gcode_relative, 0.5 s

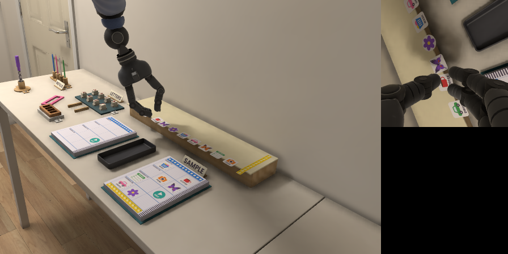R 887 -91 55, 35 -24 -90, -85 33 -42, 11, tips 0 -17 177, 15 16 178, -15 16 179. Camera 380 -1062 530, 51 74 -44, 84 -55 5

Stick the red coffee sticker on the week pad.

G91 G1 X27.5 Y-7.5 Z-21.8 A-0.1 B7.2 C0.2 S11.2
